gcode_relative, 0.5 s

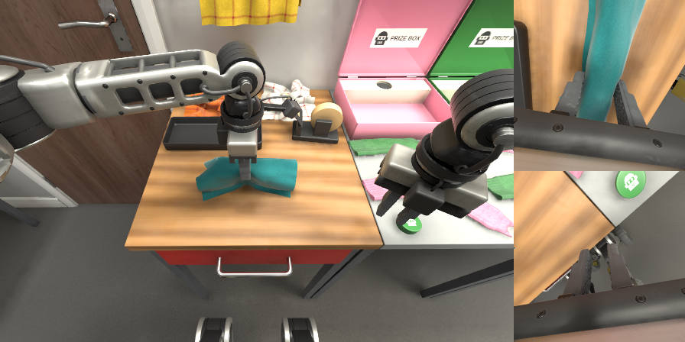R 296 -229 902, 0 0 -100, -50 -86 0, 22. L 420 24 876, 0 0 -100, -100 0 0, 38. Base. Head 0 52. Camera 115 0 1248, 62 0 -79, 0 -100 0

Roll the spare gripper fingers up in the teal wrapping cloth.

T2 G91 G1 X-21.3 Y-0.3 Z-20.9 A0.0 B0.0 C0.0 S31.9
